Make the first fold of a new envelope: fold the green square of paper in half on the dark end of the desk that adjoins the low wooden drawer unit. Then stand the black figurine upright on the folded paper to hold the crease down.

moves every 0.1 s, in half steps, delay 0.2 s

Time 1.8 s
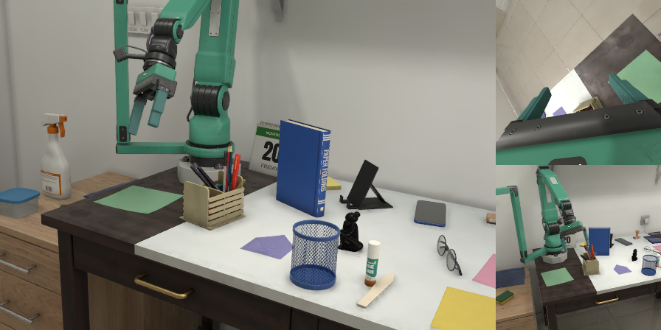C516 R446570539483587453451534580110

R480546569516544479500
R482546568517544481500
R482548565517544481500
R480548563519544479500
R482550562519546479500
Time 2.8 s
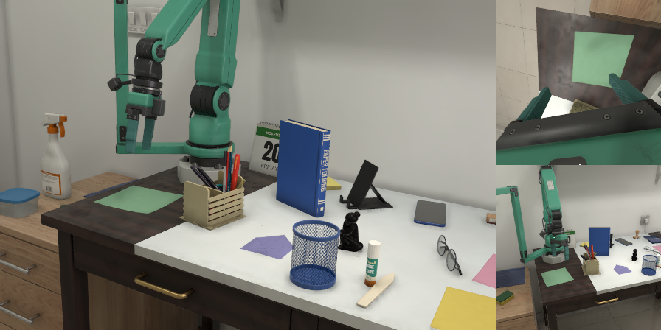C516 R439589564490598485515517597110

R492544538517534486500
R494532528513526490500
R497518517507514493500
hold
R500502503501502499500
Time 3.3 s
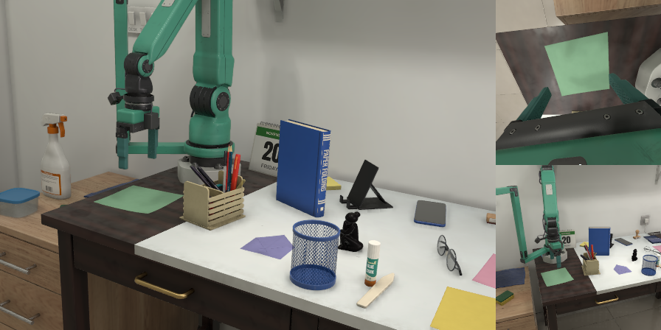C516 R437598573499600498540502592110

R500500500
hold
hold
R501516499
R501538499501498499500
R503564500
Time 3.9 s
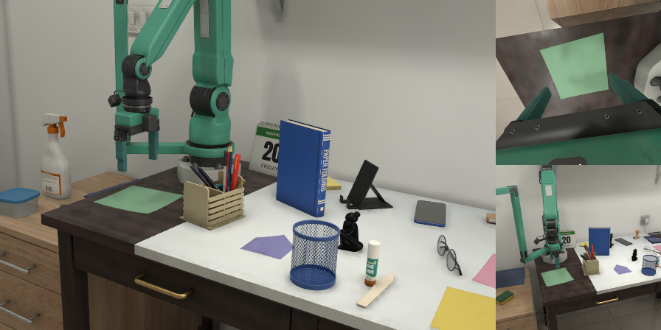C516 R437599574500600500543500590110

R501580499503498497500
R501584499
R501578499
R503566500
R503550500
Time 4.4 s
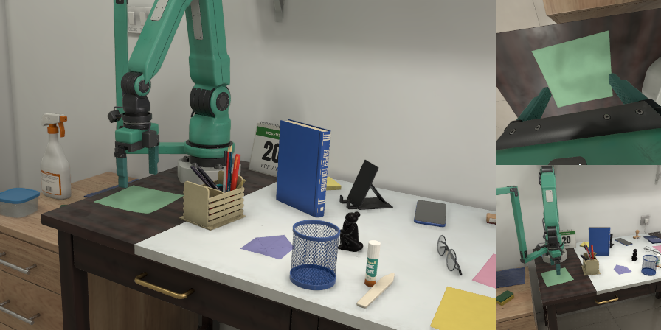C516 R437610574501600501542498591110

R499534496
R495520491497500503500
R492510491
R493504493497500503492
R496504496
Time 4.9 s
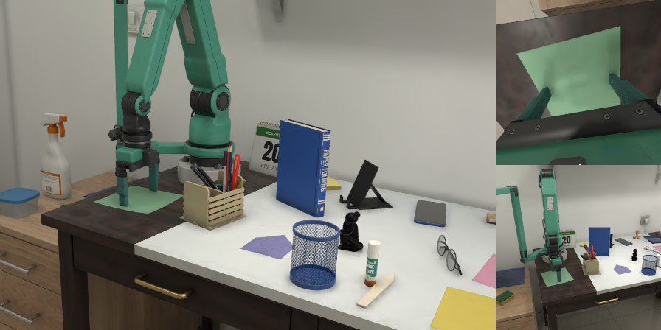C516 R437620573501600501542498591110

R497502497500500500482
R497502497
R497502497500500500488
R497502497
R497502497500500500486
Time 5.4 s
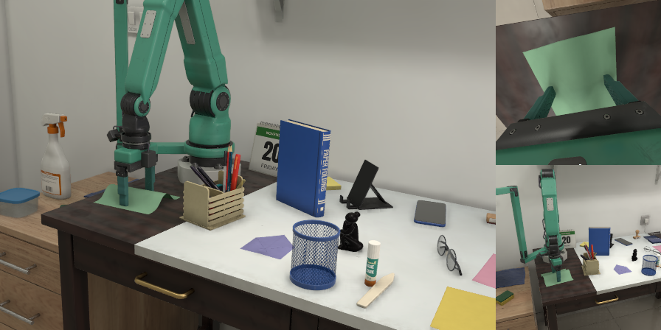C516 R436620572500600500542500591092

R497502497
R497502497500500500490
R497502497500500500490
R497502497500500500490
R499502496500500500490
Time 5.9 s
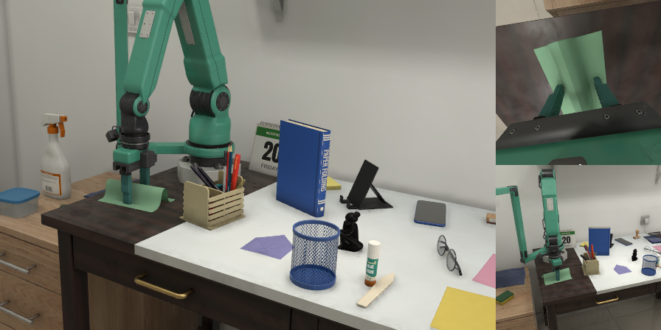C516 R436620571500600500542500591056

R499502496500500500496
R497498497
R499492499500500500494
R499480499
R500466500500500500490
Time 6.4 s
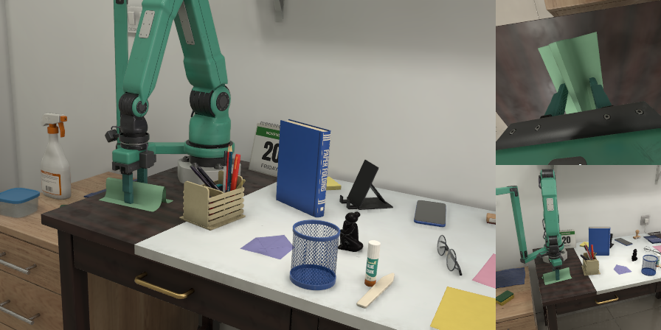C516 R435620571500600500542500591042

R500458500
R500456500500500500488
R500460500
R500468500500500500493
R500476500500500500493
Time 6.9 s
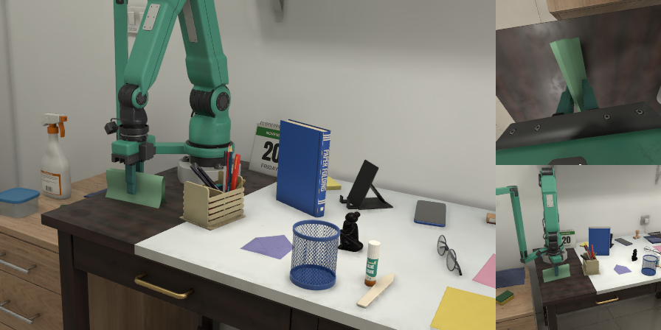C516 R435615571500600500542500591014

R500486500500500500495
R500492500
hold
hold
hold
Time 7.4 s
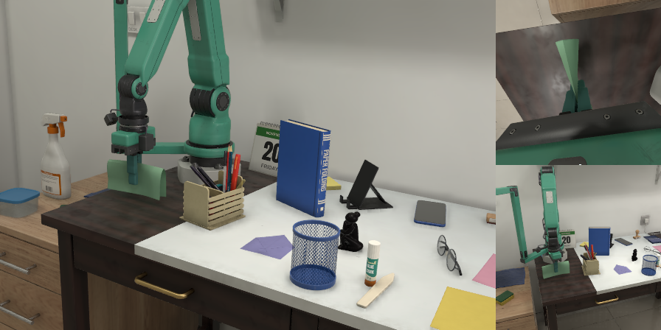C516 R435610571500600500542500591002

R499500499510504493500
R497500497517506486500
R494500494527510479500
R493500493532512475500
R495500491534514475500
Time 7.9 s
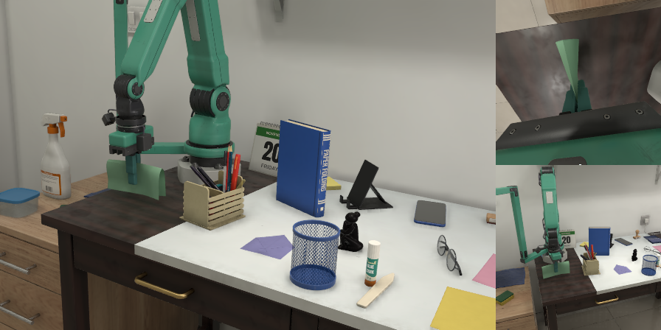C516 R435610570506600507544491589002

R493500490537514475500
R493500490537514475500
R492500489537514475500
R490502490539512477500
R490502487539512477500
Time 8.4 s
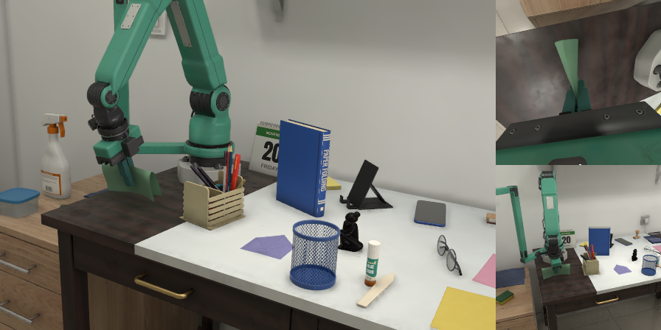C516 R434610569522594527548466581002

R489504486539512477500
R486504483539512480500
R486506483537510481500
R488508484531508484540
R490506490521506488540
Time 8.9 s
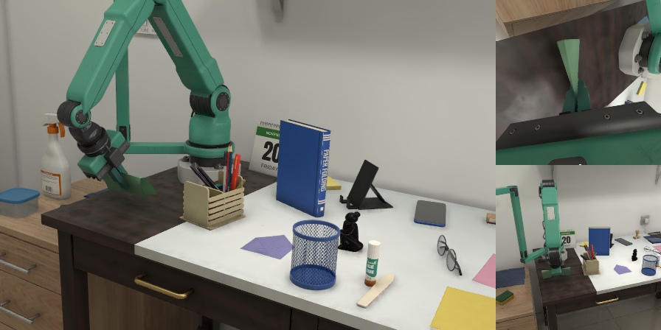C516 R431610566538579547547439564002

R494504494511504495540
R497502497504502499540
R499502499501500499526
R500500500500500500500
R497498497500500500531
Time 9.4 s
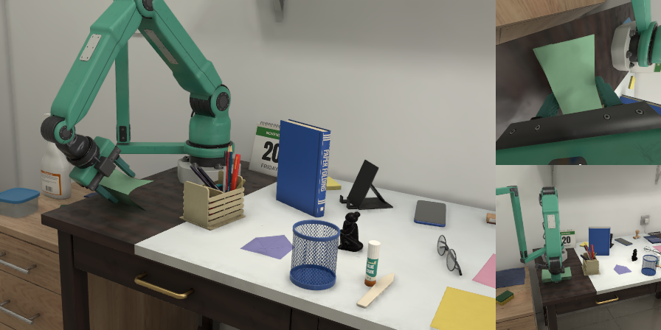C516 R430611564544571555545429555068

R485494481
R468488461499502501521
R452488441498508513500
R443488430494516525500
R457480447498524532500
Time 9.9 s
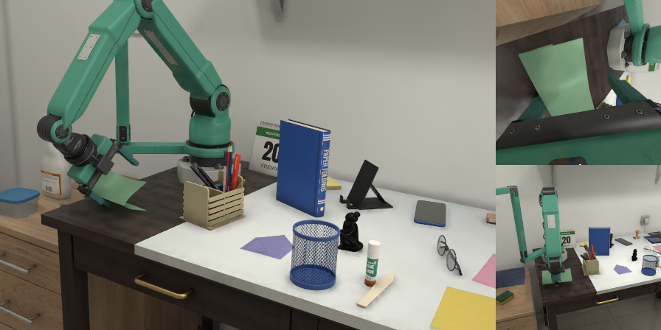C516 R428609562545569556544428554109

R468476461498530535500
R478476471498534538500
R482478478496536537500
R485480481496536537500
R486482483495538535500
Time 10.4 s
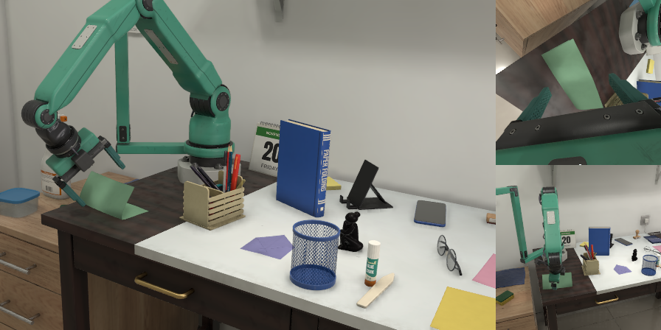C516 R420605553538579547567441545110

R488484484496538534500
R490486487495540532500
R492490491495540530500
R492492491494540531500
R493492493492542530500
